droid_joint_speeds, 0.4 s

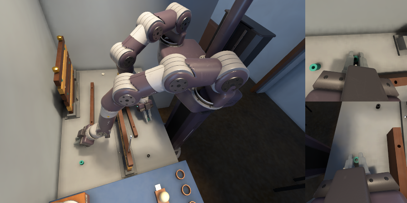R joints -22 97 19 98 -53 -55 -44, 174 14 750, -17 64 -75, 97 26 1, 18. L joints -12 98 10 60 -4 -28 1, 582 68 751, 63 -17 -76, -26 -97 0, 18. Torso joints 860. Base. Camera 433 435 1522, -33 -55 -76, -93 30 19

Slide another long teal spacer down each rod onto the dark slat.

[-0.01, -0.01, 0.00, 0.01, 0.01, -0.01, 0.00, 0.87, 0.00, -0.01, 0.01, 0.01, -0.01, 0.00, 0.00, 0.87, 0.000, 0.000, 0.000, 0.000]
